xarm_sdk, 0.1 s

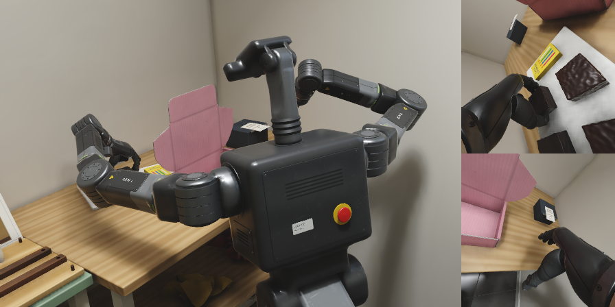R 448 -231 143, 0 0 -100, 100 0 0, 96, tips 15 -12 123, 21 106 124, 4 106 125, -13 107 122, -28 104 102. L 705 245 30, 29 4 -96, -16 99 0, 55, tips 15 -13 124, 24 -82 126, 6 -82 125, -10 -41 61, -21 -40 55. Base. Camera -907 560 701, 85 -37 -37, -42 -90 -8
right.set_servo_cartesian([448.1, -231.0, 143.3, -179.8, 0.0, 90.0])
right.set_gripper_position(850)
right.move_thumb(14.9, -12.0, 123.1)
right.move_index(21.1, 105.6, 124.2)
right.move_middle(3.9, 106.3, 125.3)
right.move_ring(-12.6, 106.7, 121.6)
right.move_little(-28.2, 104.3, 102.2)
left.set_servo_cartesian([705.4, 244.6, 30.3, -179.9, 17.1, -171.0])
left.set_gripper_position(485)
left.move_thumb(15.2, -12.5, 124.4)
left.move_index(23.8, -82.4, 125.6)
left.move_middle(6.4, -82.3, 125.1)
left.move_ring(-10.1, -41.0, 60.8)
left.move_little(-21.5, -40.4, 55.0)
base.move(0.0, 0.0, 0.0)

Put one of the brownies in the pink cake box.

right.set_servo_cartesian([448.2, -230.9, 143.3, -179.9, 0.0, 90.0])
left.set_servo_cartesian([705.8, 244.9, 39.0, -179.9, 17.1, -171.0])
left.set_gripper_position(352)
left.move_thumb(15.2, -16.7, 124.2)
left.move_index(23.8, -81.1, 125.6)
left.move_middle(6.3, -80.1, 124.6)
left.move_ring(-10.5, -41.3, 60.4)
left.move_little(-21.1, -40.0, 55.3)
base.move(0.0, -0.1, 0.0)
